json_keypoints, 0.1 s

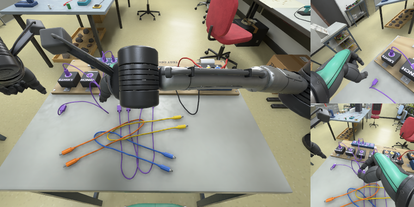R 412 133 132, 5 56 -83, 100 -8 0, 0, tips 15 37 124, 16 55 126, 7 45 63, -10 43 56, -22 42 51. L 469 363 100, 25 0 -97, -36 -93 -9, 13, tips 15 -27 124, 15 -66 125, 7 -44 74, -10 -40 66, -22 -39 59. Base. Head 0 40. Camera 163 0 399, 64 0 -77, 0 -100 0
{"right": {"points": [406.3, 66.2, 231.5, 402.1, 134.3, 132.3, 422.1, 132.7, 132.4], "thumb": [15.3, 36.5, 124.4], "index": [16.3, 54.7, 125.8], "middle": [6.6, 45.4, 62.6], "ring": [-9.9, 42.9, 55.8], "little": [-21.8, 41.6, 51.2]}, "left": {"points": [439.6, 362.8, 216.6, 463.4, 347.5, 98.8, 475.1, 378.0, 101.8], "thumb": [15.0, -27.2, 124.1], "index": [15.3, -66.4, 125.2], "middle": [6.5, -43.6, 74.2], "ring": [-9.9, -40.1, 66.1], "little": [-21.5, -38.8, 59.4]}, "base": [0.0, 0.0, 0.000], "head": [0.000, 0.697]}

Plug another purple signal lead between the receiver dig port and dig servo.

{"right": {"points": [406.0, 66.1, 231.7, 401.6, 134.3, 132.6, 421.9, 132.6, 132.6], "thumb": [18.6, 53.6, 118.3], "index": [19.2, 37.1, 118.6], "middle": [6.6, 44.5, 63.0], "ring": [-10.0, 43.2, 55.6], "little": [-21.1, 40.7, 51.9]}, "left": {"points": [450.9, 346.9, 213.5, 476.0, 346.6, 95.0, 494.2, 372.6, 103.3], "thumb": [15.0, -27.3, 124.1], "index": [15.4, -66.3, 125.0], "middle": [6.5, -43.6, 74.4], "ring": [-10.0, -40.1, 66.3], "little": [-20.8, -38.9, 59.3]}, "base": [0.0, -0.1, 0.000], "head": [0.003, 0.695]}
